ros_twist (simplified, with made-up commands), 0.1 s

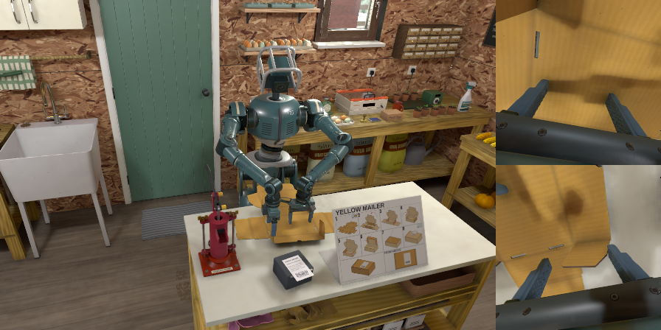R 588 -129 70, 5 0 -100, 100 -2 5, 87. L 497 41 15, 0 0 -100, -1 -100 0, 89. Base. Camera 1769 -471 1090, -85 16 -50, 17 98 3

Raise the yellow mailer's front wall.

right_twist: {linear: {x: -0.120, y: -0.002, z: 0.067}, angular: {x: 0.07, y: 0.46, z: -0.01}}
right_gripper: {position: 0.084}
left_twist: {linear: {x: 0.000, y: 0.000, z: 0.000}, angular: {x: 0.00, y: 0.00, z: 0.00}}
left_gripper: {position: 0.090}
cmd_vel: {linear: {x: 0.000, y: 0.000}, angular: {z: 0.00}}
